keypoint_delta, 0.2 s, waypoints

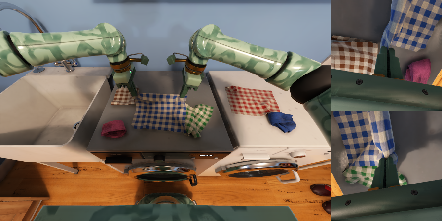R 74 336 355, -19 98 0, 2 0 100, 2. L -142 339 370, 11 99 -1, -1 -1 -100, 2. Base. Head 0 52. Camera 1297, 0 78 62, 100 0 0

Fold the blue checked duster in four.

R499512477501499503500499494 L499511482500499503500499494 B500500500 E501500
